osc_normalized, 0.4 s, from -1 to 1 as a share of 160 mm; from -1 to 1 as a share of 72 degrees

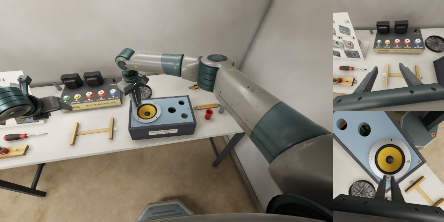R 661 91 135, 0 0 -100, -66 76 0, 16. L 585 425 211, 56 14 -82, 24 -97 0, 78. Base. Camera 131 -5 722, 61 -7 -79, -11 -99 0

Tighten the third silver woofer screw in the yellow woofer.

[-0.003, -0.003, -0.002, -0.001, 0.001, -0.026, 1.00, 0.000, 0.000, 0.000, 0.000, 0.000, 0.000, -0.22, 0.000, 0.000, 0.000]
